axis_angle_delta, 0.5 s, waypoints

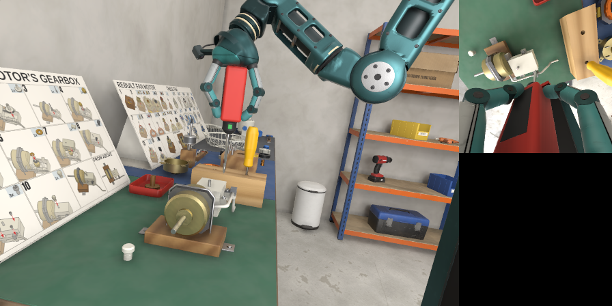R 448 -57 1035, -4 5 -100, -81 -58 0, 37, tips 0 -28 151, 18 10 150, -28 16 152. Camera 408 562 1077, 5 -98 -20, -99 -7 13

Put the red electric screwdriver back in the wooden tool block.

position: 3.1 -15.2 -2.3; rotation: 0.00 0.02 -1.00 12.2; gripper: 2.2; thumb: 0.0 2.7 -1.3; index: -2.8 -1.6 -1.9; middle: 3.2 -2.6 -2.1
